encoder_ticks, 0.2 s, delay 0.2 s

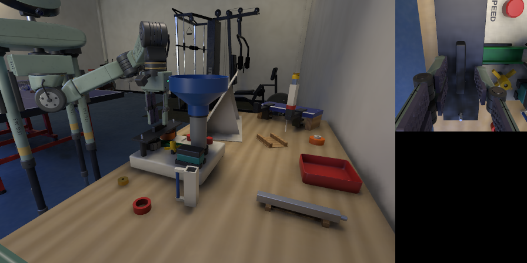R joints -62 112 82 81 69 101 48, 750 172 138, 0 0 -100, 94 33 0, 33. Torso joints 544. Base. Camera 1266 -189 313, -65 68 -34, 72 69 0
1342,3326,2980,2969,2832,3193,2596,33,544,0,0,2048

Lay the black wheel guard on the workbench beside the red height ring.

1336,3313,2989,2988,2842,3177,2588,7,545,0,0,2048
